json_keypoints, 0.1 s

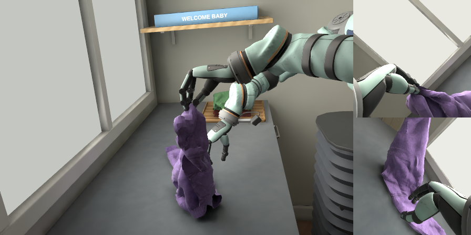R 493 110 859, 0 0 -100, 86 51 0, 31, tips 12 18 105, 18 61 105, 4 61 105. L 519 331 1098, 50 0 -87, -87 0 -50, 0, tips 12 -33 106, 19 -43 106, 4 -43 107. Base. Camera 406 958 1290, 21 -92 -32, -98 -20 -9
{"right": {"points": [493.1, 109.8, 978.8, 471.3, 96.8, 858.8, 514.9, 122.8, 858.8], "thumb": [12.3, 17.5, 104.5], "index": [17.6, 61.2, 105.3], "middle": [3.7, 60.7, 105.0]}, "left": {"points": [459.5, 330.7, 1202.0, 510.7, 331.1, 1093.0, 528.1, 331.1, 1103.0], "thumb": [12.1, -33.4, 106.0], "index": [18.8, -43.0, 105.8], "middle": [4.0, -43.0, 106.6]}, "base": [0.0, 0.0, 0.000]}

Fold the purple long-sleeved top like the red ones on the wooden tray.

{"right": {"points": [502.3, 128.1, 971.0, 480.3, 116.1, 850.9, 525.0, 140.4, 851.1], "thumb": [12.3, 18.1, 104.6], "index": [17.6, 61.0, 105.3], "middle": [3.6, 61.2, 105.1]}, "left": {"points": [459.4, 330.9, 1202.1, 510.6, 331.3, 1093.1, 528.0, 331.3, 1103.0], "thumb": [16.0, -65.8, 91.3], "index": [15.0, -22.9, 95.7], "middle": [4.2, -31.4, 100.0]}}
